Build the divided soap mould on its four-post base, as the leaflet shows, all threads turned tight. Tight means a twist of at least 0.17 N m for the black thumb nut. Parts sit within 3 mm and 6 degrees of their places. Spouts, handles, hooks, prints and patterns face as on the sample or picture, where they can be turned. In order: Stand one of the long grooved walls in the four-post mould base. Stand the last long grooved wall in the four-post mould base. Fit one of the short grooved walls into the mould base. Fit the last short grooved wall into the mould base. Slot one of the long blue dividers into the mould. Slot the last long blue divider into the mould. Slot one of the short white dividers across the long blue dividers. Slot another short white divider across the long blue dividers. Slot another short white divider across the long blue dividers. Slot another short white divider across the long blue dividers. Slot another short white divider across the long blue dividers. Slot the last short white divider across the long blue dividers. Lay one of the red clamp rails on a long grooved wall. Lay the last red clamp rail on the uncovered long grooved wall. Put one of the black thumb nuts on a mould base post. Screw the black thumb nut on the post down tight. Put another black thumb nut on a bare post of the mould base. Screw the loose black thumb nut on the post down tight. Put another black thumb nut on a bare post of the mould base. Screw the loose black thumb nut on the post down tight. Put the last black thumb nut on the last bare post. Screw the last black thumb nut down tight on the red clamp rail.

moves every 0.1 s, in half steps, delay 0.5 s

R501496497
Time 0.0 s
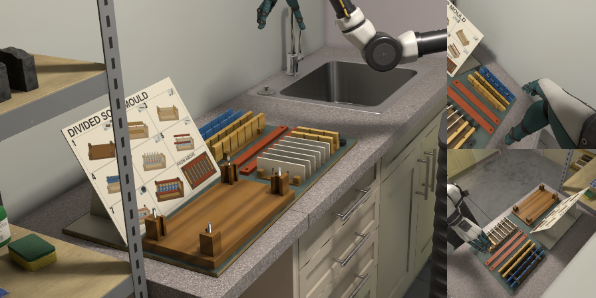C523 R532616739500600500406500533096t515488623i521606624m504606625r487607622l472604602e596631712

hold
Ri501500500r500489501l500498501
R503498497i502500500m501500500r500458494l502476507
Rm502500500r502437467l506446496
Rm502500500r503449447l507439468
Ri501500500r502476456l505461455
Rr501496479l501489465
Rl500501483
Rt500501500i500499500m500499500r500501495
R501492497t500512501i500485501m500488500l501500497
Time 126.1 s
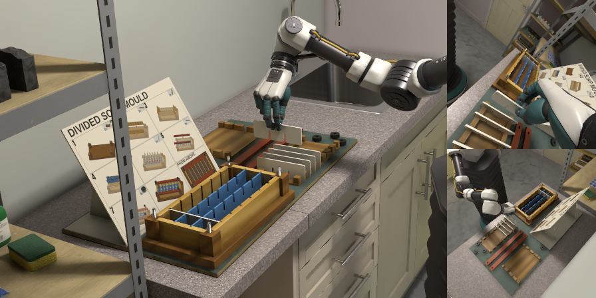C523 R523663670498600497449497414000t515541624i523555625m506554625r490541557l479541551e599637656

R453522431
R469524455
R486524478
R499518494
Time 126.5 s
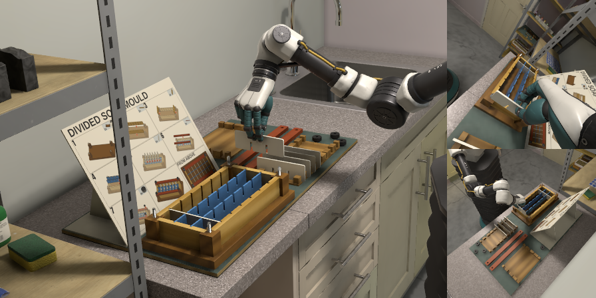C523 R509663649498600497448496415000t515541624i523555625m506554625r490543556l478542551e589643644

hold
hold
hold
R500496496
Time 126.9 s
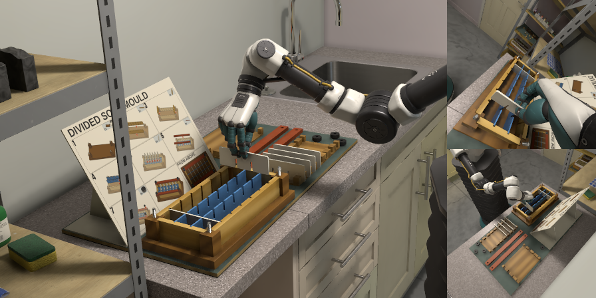C523 R501668637498600497447496415000t515541624i523555625m506554625r490543556l478542551e580647632

hold
R501496497500498500500
R502494499498496501500
R502494499499496503500
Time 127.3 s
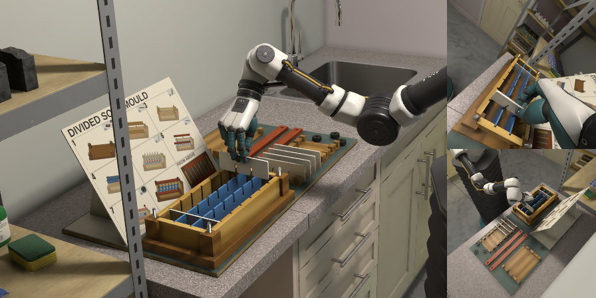C523 R501670637498600497447496415000t515541624i523555625m506554625r490543556l478542551e581648631

R502496499499496503500
R505500498502496504500
R506502495502498505500
R505506496502500505500
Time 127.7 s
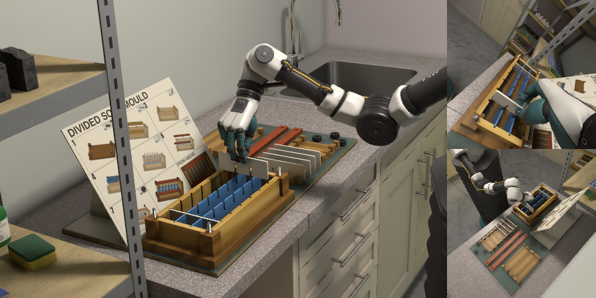C523 R501670637498600497447496415000t515541624i523555625m506554625r490543556l478542551e580648631

R503508497
R503510497
R503508497
R502506499500502500500
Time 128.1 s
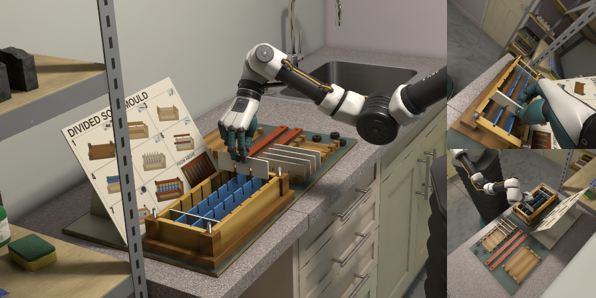C523 R501670637496600497450495413000t515541624i523555625m506554625r490543556l478542551e580647631

Rt500514495m500492496
R499500498499500498500
R498498496498496496500
R498500496498498496500
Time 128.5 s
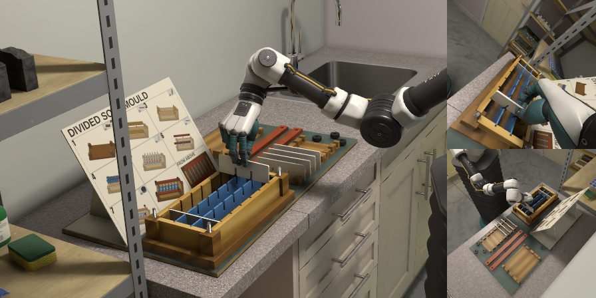C523 R501672637494600497450495414000t515541624i523555625m506554625r490543556l478542551e582649631

R499504498498500495500
hold
R502498499
hold
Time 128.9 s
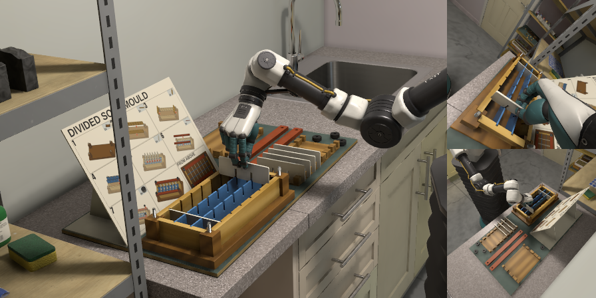C523 R501673637495600497450494414000t515540624i523555625m506554625r490543556l478542551e583649631

hold
hold
hold
hold
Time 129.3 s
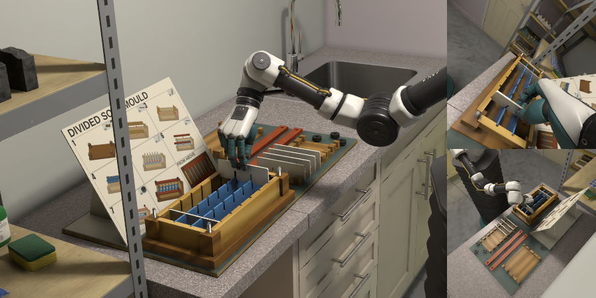C523 R500674637498600495450495414000t515540624i523555625m506554625r490543556l478542551e580648631

R501496497
hold
R501496497
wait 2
R501510497
R501522497
R503534497500502500500
R501534497502502499500
R503530497
R501518497t501511496i499494498m500494497
R502510499500500500500t500504499i500498499m500498499
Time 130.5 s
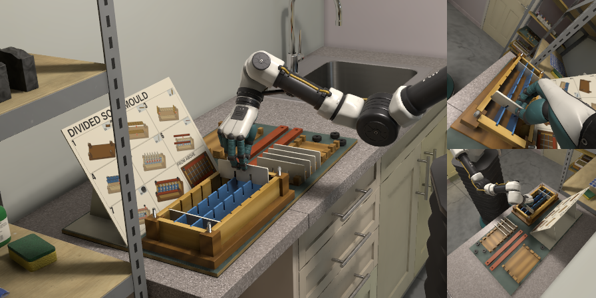C523 R500675637498600495450495414000t515540624i523555625m506554625r490543556l478542551e580648630

Rt500499500i500501500m500501500
R503498497t500497500i500503500m500503500
Rt500495500i500505500m500505500
hold
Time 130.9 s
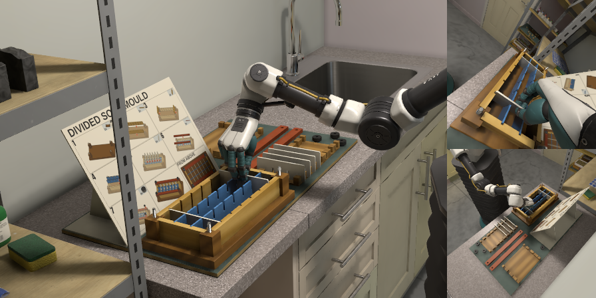C523 R500682637498600496449495414000t515540624i523554625m506554625r490543556l478542551e581650629

Ri500502500r500499502l500499501
Rt500498500r500496503l500498505
R501488497r500499505l500499504
R501476497i500501500r500499504l501498504
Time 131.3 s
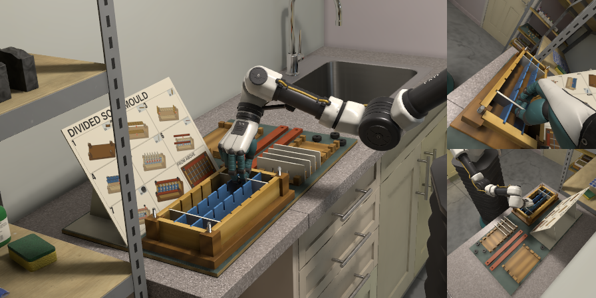C523 R500684637498600496449495414002t515539624i523556625m507556625r490543556l478542551e581650629

R509462509t500499500m500501500r500501505l501499504
R522458525r500499505l501499504
R540462550l500501503
R555474574500502500500r500500502l500500501
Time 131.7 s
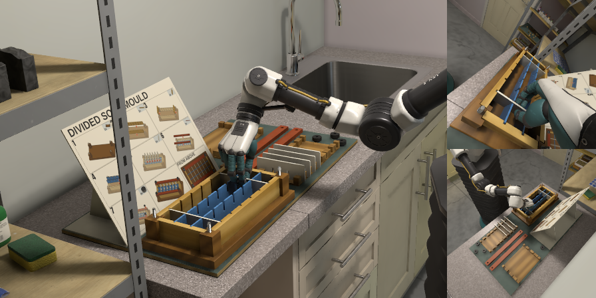C523 R500684637498600496449495414010t515535624i523560625m507560625r490542557l478541551e581650629

R565488589r500500501l500500501
R569498594
R570504591
R571506593
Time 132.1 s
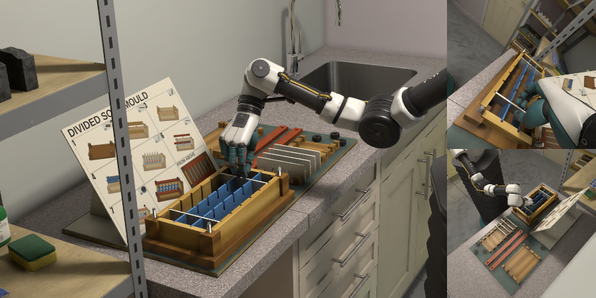C523 R502679639498600496449495414012t515533624i523561625m507561625r490541563l479539558e582649632

R569506594502498499500
R568506592
R566504587
R561506578
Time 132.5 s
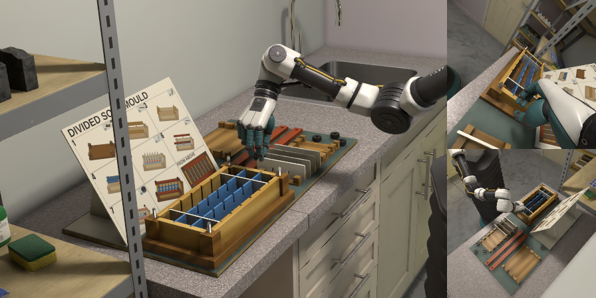C523 R514676656498600496448495414012t515533624i523561625m507561625r490540566l479539559e592645645

R545508556
R527512530
R510510508
hold
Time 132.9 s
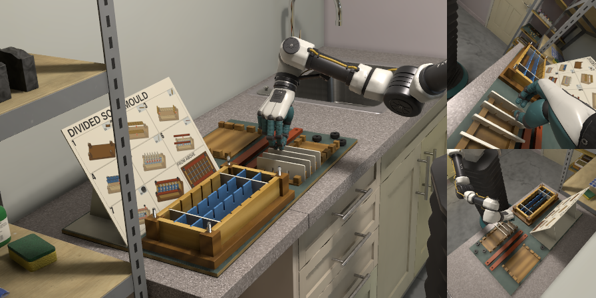C523 R525678674498600496449496414012t515533624i523561625m507561625r490540566l479539560e602639655

R500498496
hold
R503496497501500502500
R503496497
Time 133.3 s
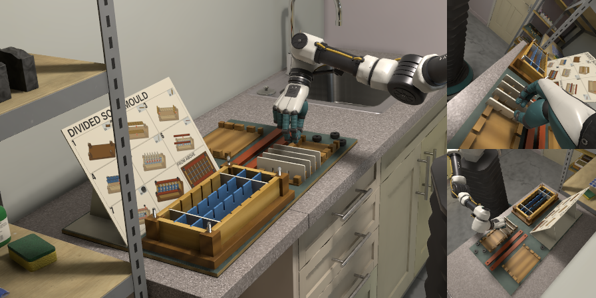C523 R536680689498600496449496414013t515533624i523561625m507561625r490540566l479539560e604634659

hold
hold
hold
hold
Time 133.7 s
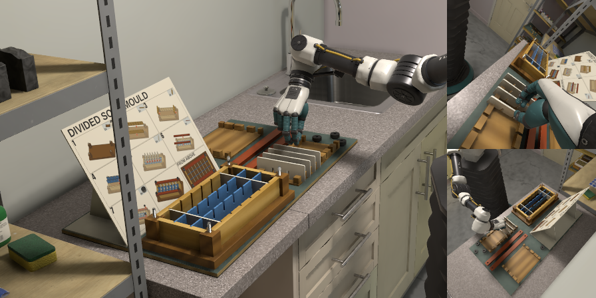C523 R536681689499600496449496414012t515533624i523561625m507561625r490540566l479539560e604635659

R502496495
hold
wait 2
R504504498
R507512501
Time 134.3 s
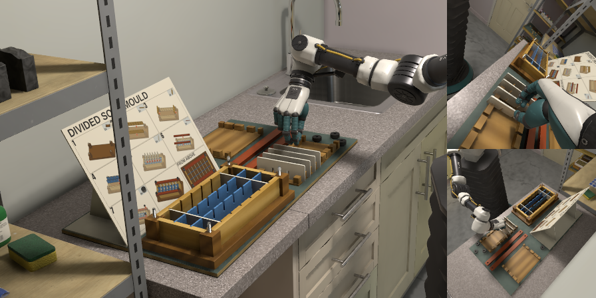C523 R536681689498600496449496414012t515533624i523561625m507561625r490540566l479539560e604635659

R507520501
R506522499t500504500i501496500m500495500
R503520497
R503514497t500504500i500496500m500495500
R503506497t500504500i500496500m500495500
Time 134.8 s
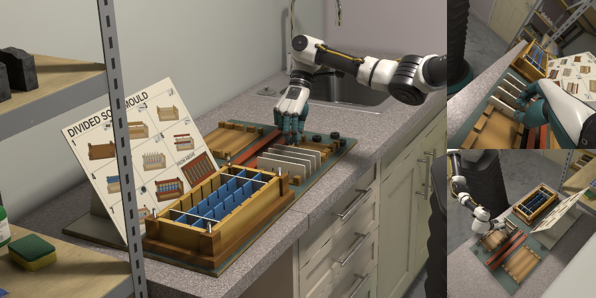C523 R536682689498600497449496414012t515533624i523561625m507561625r490540566l479539560e604635659

R503500497t500504500i500496500m500495500
Rt500502500i500496500m499500500
Ri500497500m499499499
Rt501507498i499498499m499496498l500500499
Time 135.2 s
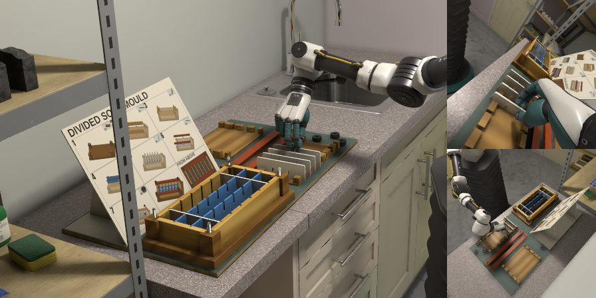C523 R537687690498600496449496414007t515536624i524558625m507557625r490540566l479539560e603636658

R503490497t502514495i498495498m500492497r500500497l501500497
R503476497t502518493i498493497m500491496
R499456494i498493497r500500497l501501497
R492440488i498492497m499491496r500500497l501501497
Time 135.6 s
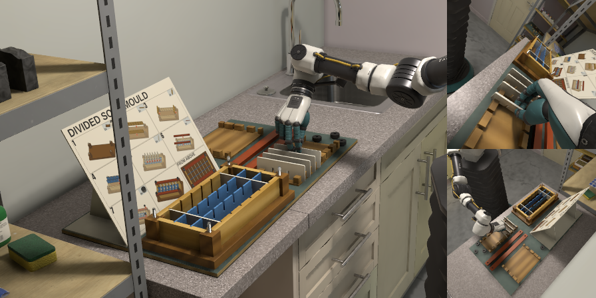C523 R537688690498600496449496414001t515538625i524554626m507554626r490540566l479539560e603636658

R480430474
R463424453r500500497l500500498
R450428433r500500497l500500498
R443440418500502500500
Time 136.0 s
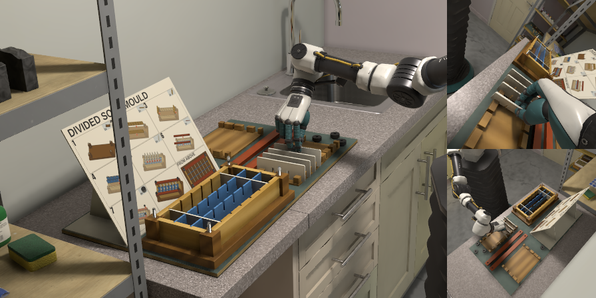C523 R537687690498600496449496414000t515540624i524554625m507554625r490540563l479539557e604636658

R440454411
R438466407500502500500t501516494m499491495r499501498l500501499
R437476405500502500500
R437484404
